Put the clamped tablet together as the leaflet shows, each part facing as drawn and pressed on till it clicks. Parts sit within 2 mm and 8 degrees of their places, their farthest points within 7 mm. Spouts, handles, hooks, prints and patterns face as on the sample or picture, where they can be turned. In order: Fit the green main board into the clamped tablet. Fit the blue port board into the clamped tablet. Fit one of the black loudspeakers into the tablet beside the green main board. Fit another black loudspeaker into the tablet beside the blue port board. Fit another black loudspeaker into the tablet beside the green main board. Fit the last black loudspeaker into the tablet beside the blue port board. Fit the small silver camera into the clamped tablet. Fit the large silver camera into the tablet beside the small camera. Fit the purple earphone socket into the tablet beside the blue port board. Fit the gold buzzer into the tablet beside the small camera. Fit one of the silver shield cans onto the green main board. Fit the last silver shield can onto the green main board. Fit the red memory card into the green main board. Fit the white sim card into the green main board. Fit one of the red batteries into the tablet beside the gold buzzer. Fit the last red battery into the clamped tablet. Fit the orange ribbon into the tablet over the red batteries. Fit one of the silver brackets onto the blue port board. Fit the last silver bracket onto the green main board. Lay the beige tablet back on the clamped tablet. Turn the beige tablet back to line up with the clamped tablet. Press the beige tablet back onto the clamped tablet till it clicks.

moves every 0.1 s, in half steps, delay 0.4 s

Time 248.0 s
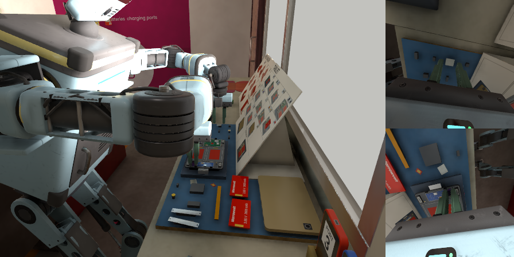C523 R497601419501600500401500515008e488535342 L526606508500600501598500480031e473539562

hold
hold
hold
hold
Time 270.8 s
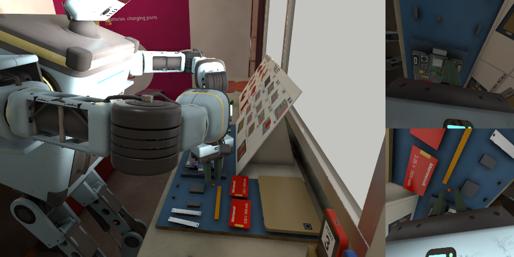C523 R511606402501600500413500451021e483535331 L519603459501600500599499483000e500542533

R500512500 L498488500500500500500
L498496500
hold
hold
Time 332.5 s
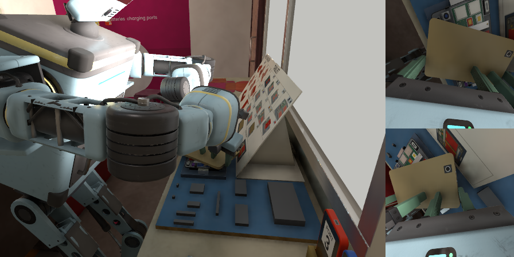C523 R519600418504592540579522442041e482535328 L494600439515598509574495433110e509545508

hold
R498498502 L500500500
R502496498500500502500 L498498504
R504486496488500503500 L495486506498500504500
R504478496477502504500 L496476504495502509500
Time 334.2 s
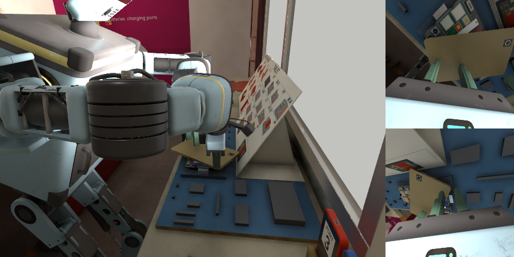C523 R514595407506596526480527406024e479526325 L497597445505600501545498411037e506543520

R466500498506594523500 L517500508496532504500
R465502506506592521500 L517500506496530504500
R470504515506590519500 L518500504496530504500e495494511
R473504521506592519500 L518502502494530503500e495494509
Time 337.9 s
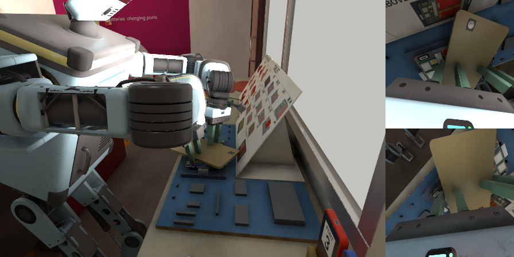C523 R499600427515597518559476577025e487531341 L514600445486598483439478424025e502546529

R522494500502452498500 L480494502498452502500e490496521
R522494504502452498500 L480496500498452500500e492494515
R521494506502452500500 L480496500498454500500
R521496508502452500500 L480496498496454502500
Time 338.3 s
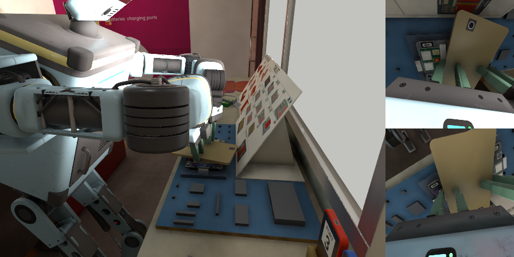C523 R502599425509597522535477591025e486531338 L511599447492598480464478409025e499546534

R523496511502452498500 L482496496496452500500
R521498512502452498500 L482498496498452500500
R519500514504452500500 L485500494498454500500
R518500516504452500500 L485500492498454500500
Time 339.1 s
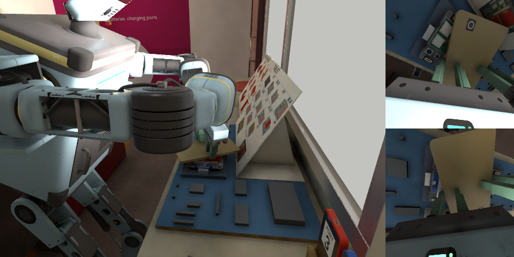C523 R512598426492597522467477591025e488533342 L503599449508597479532477408025e497547538

R512502521502450502500 L492500485498452498500e515506472
R509502523502450502500 L494500485498452498500e516510468
R509502525502452500500 L496502483498452498500
R507504525502452500500 L498502484498452498500
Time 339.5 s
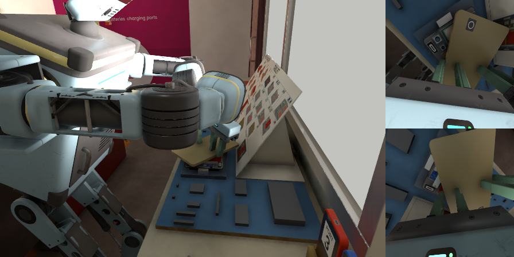C523 R516598429486597518440478577025e490535349 L500599447514597483559478422025e499549534

R505500525502452502500 L500500484498454498500
R502502522502456502500 L500502484498458498500
R500502520502464502500 L502502486498464498500
R498502514502474502500 L505500491498472498500
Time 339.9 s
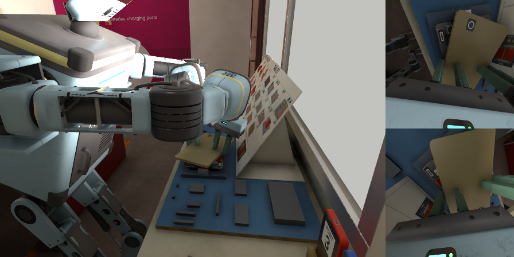C523 R519599433480598510415478547025e491537359 L497600444521597490584477452025e502551527

R497502512502482502500 L505500494500482498500
L504500496
R494500503500496502500
L506498499
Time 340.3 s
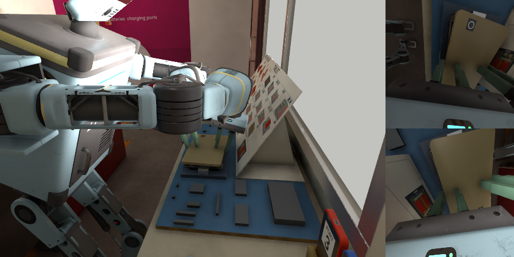C523 R521599437478597504405477521025e492538368 L496600442523597495595476478025e505554519

hold
L506500499498498498500
R494504503 L506502501498498500500
R494508503502498504500 L506504501500498500500
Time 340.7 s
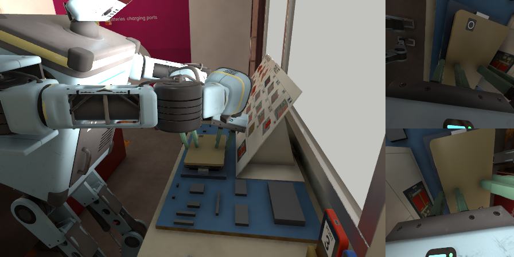C523 R521599438478597503404477515025e492538371 L496600441523597497596476483025e505555517

R494510503 L506506501
R494510503 L506508499
R494510501 L506508499
R494508501 L504506498
hold
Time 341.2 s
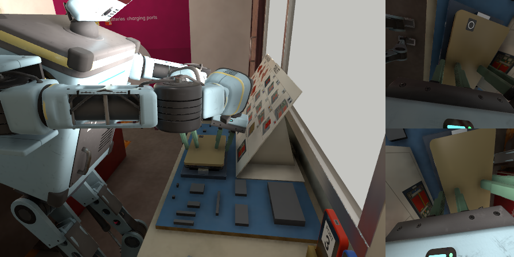C523 R521600438477597503404477515025e492538371 L496601441522597497596477484025e505555517

L506500501
hold
hold
R498500502 L502500500
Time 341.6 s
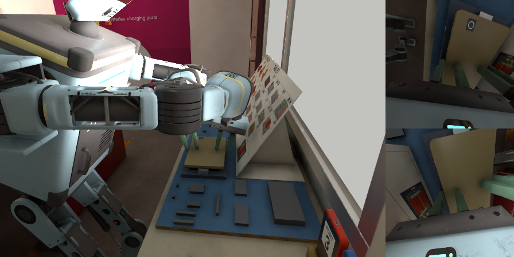C523 R521602438477597503404477515025e492539371 L496602441522597497596478484025e505556517

R502498500 L496496500500500500500
R504488500499500494500 L494486501501500506500
R506478499498500486500 L496476504501502512500
R502482498497500488500 L496478514501512510500
R498494500 L495484530501526506500
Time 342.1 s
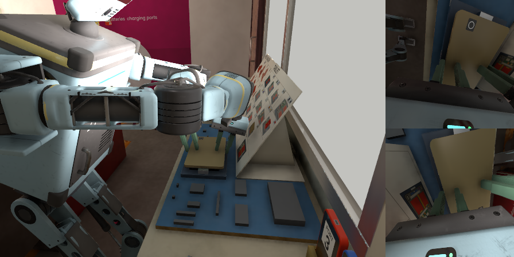C523 R521602438476597503404476514024e492540371 L496602441523597497596477484024e504556517

R496500502 L496484558503546506500
R492502503500500498500 L499478584503564506500
R488502503498500496500 L503480597503572506500
R486502502499500494500 L509484598505572507500
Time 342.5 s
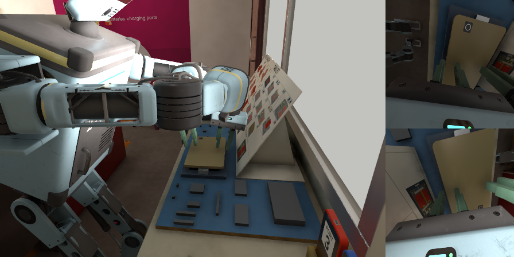C523 R522599438484599502402484515024e492536370 L495598443516599497596484477024e505554519

R486502502499500494500 L515488596506572505500
R482502502499500494500 L522492595506574505500
R480502502499500492500 L530496596508574503500e430470567
R477502504499500492500 L534498592508572503500e438476551
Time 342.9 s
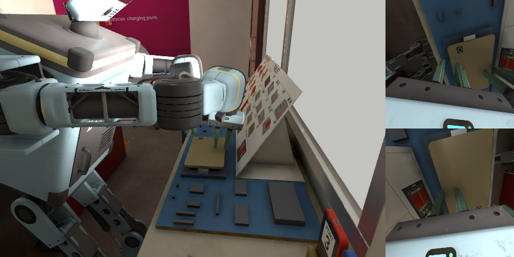C523 R520599438486599501402486515024e492536369 L495594461508599494576490435024e496548539

R475502503499500492500 L535500580508572501500e452484535
R475504503499500490500 L535502566508570501500e467486525
R477504504499500492500e500486496 L527502547508554501500
R480502502499500494500 L517500528506534499500
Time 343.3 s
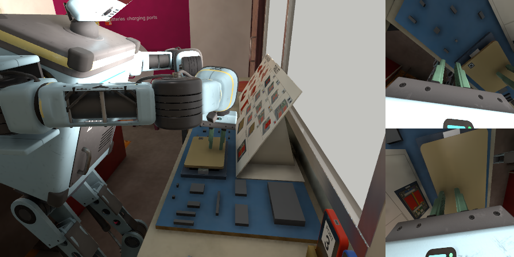C523 R516600439492600501401492515024e492535367 L501593482502600495531495405024e480542558

R484502502499500494500 L509500513502516498500
R492502501
R496508502
R498516500
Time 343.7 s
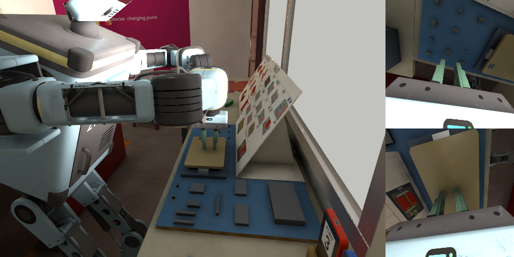C523 R511600439498600500401498515024e492533365 L507593495499600500487500401024e472539563

R500524500
R500530500
R500532500
hold
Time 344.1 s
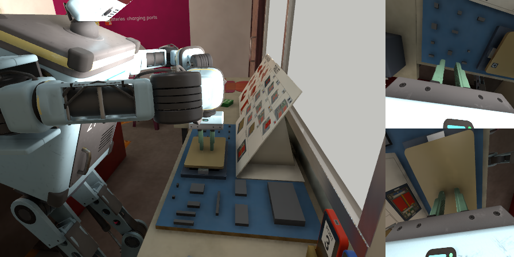C523 R509601440501600500401501515024e492532365 L508593496500600501483501401024e471539564

hold
hold
hold
hold
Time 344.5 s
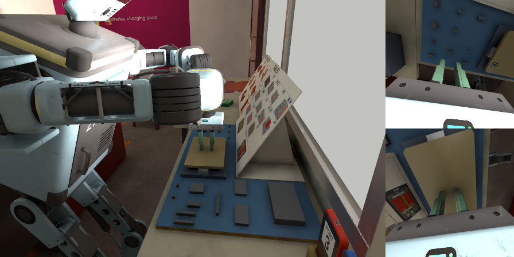C523 R509601440501600500401501515024e492532365 L507593496500600501483501401024e471539564

L506500501
hold
L506500501
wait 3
R500536498
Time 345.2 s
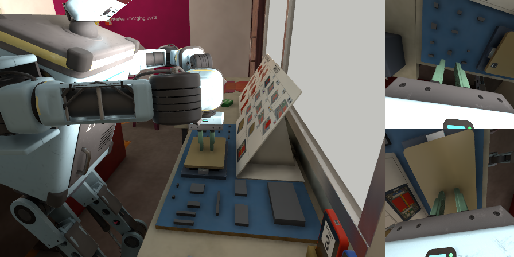C523 R509601440501600500401501515024e492532365 L508593496500600501483501401024e471539564

R500540498
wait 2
R500520500
R500502500
R500492500
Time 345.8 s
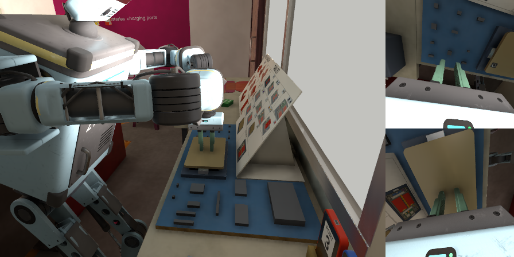C523 R509602440501600500401501515024e492533365 L508592496500600501483501401024e471539564

R500480498
R495468489
R491460473500500500540
R485458438500500500540
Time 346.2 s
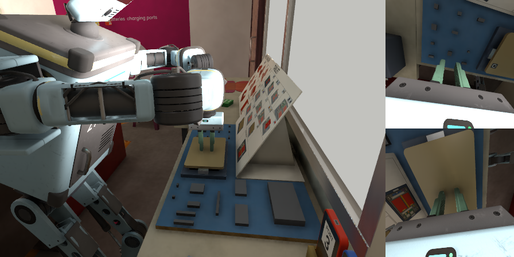C523 R509601440500600499401501515024e492532365 L508593496500600501483501401024e471539564

R474458405500500500540 L500502500
R468466388500500500540
R466476386500500502540
R470488392500500502539e457486395
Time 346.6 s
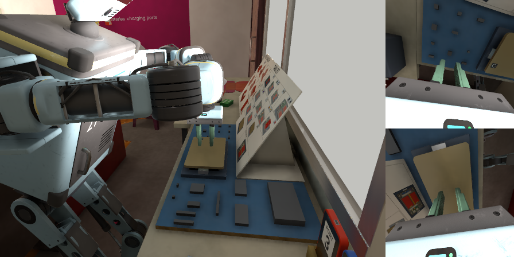C523 R507594435501600500401501515035e491529362 L508593496500600501483501401024e471539564

R472498404
R479506433
R488510460
R496508483
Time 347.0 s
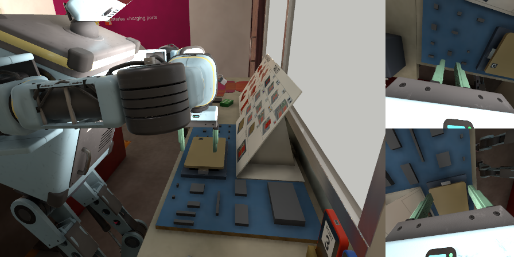C523 R501587411501600500401501515093e486524339 L508593496500600501483501401024e471539564

hold
hold
hold
L500490500500500500540
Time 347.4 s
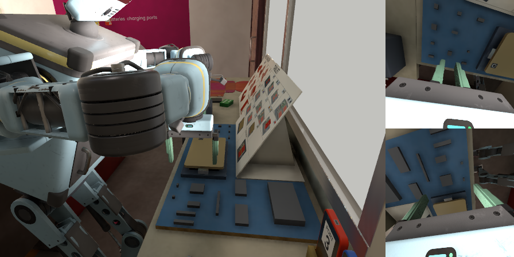C523 R497588398501600500401501515110e479523324 L508593496500600501483501401024e471539564

L500482500500500500540
L500488500500500500540
L500498500500500500540
L500500500500500500540
